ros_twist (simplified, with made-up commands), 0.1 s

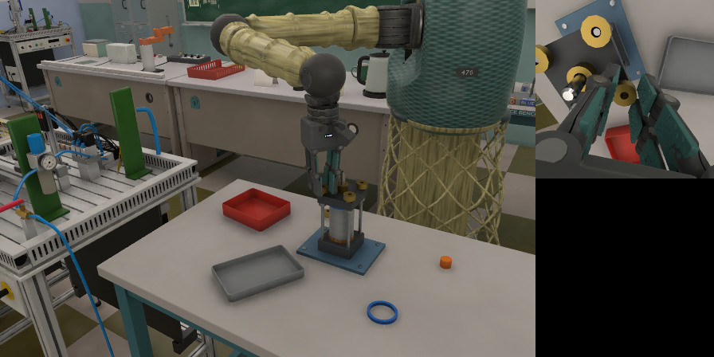R 731 -366 182, 0 0 -100, 48 -88 0, 22. Base. Camera 1600 -281 607, -88 -21 -43, -21 98 -5

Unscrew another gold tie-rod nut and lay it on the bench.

twist: {linear: {x: 0.000, y: 0.000, z: 0.000}, angular: {x: 0.00, y: 0.00, z: 0.00}}
gripper: {position: 0.037}
cmd_vel: {linear: {x: 0.000, y: 0.000}, angular: {z: 0.00}}
